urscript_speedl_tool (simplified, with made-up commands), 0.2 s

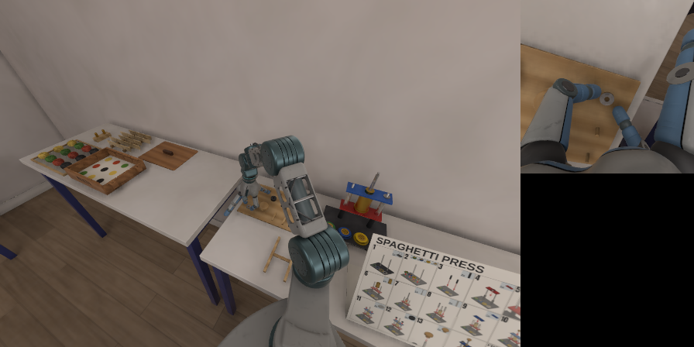R -57 734 640, -5 100 -4, -62 0 79, 33, tips 0 -26 157, 124 0 138, 0 26 157, -124 0 138. Base. Camera 760, 0 64 77, 100 0 0

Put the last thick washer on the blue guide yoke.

speedl(in_tool([0.000, 0.000, 0.000, 0.00, 0.00, 0.00]), a=5)
rq_move(216)
set_thumb([0.000, 0.019, -0.001])
set_index([0.000, 0.000, 0.000])
set_middle([0.000, -0.020, -0.002])
set_ring([0.000, 0.000, 0.000])
set_base([0.000, 0.000, 0.00])
